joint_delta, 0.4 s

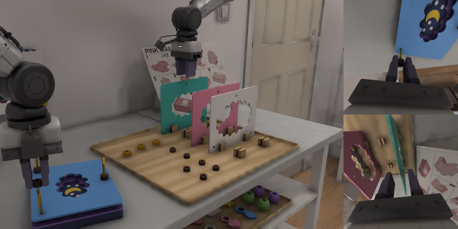R joints -1 61 -76 125 12 -65 0, 108 -271 201, 0 0 -100, 98 -21 0, 34. L joints -5 63 -89 104 -6 -40 62, 8 368 113, 0 0 -100, -53 -85 0, 16. Torso joints 690. Base. Camera -508 675 400, 55 -78 -29, -81 -58 0

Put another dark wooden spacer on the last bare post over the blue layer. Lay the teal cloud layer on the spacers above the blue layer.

L500489501479501509499484 B500500500
